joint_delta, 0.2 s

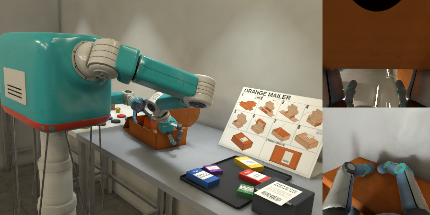R joints 62 43 -84 109 -145 77 141, 473 -176 28, 50 -8 -86, -52 77 -37, 14, tips 0 -14 121, 12 0 120, 0 14 119, -12 0 120. L joints 42 15 -19 54 109 -84 -134, 498 41 120, -20 -97 -15, 71 -4 -71, 126, tips 0 74 121, 77 0 120, 0 -66 123, -66 0 123. Torso joints 522. Base. Camera -454 -991 448, 70 68 -21, 71 -71 4

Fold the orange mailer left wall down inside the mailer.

R499499499497499497499486t500504498i496500498m498495498r507500496 L501488519468526482476500t500499499i491500503m500500500r500500500
